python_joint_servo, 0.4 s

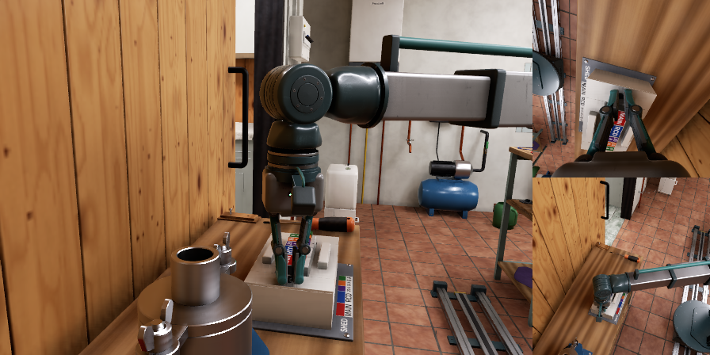R joints -32 91 152 152 0 -91 104, 700 399 74, 0 0 -100, 95 30 0, 8. Torso joints 602. Camera 629 918 309, 19 -96 -21, -98 -20 2
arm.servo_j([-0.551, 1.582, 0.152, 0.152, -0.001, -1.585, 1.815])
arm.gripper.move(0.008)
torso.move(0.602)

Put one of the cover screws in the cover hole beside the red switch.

arm.servo_j([-0.552, 1.580, 0.152, 0.152, 0.001, -1.582, 2.868])
arm.gripper.move(0.000)
